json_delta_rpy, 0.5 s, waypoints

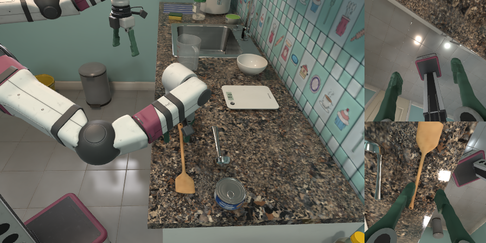R 390 -466 105, 7 6 -100, -71 70 -1, 42. L 522 -73 211, 0 0 -100, 0 -100 0, 100. Camera -9 -814 629, 58 48 -66, 67 -74 5

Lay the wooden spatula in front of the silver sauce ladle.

{"right": {"position": {"x": -16.6, "y": 13.6, "z": 33.1}, "rotation": {"roll": 0.4, "pitch": 0.7, "yaw": -0.1}, "grip": 1.00}, "left": {"position": {"x": 0.3, "y": -0.2, "z": -0.2}, "rotation": {"roll": 0.0, "pitch": -0.1, "yaw": 0.0}}}
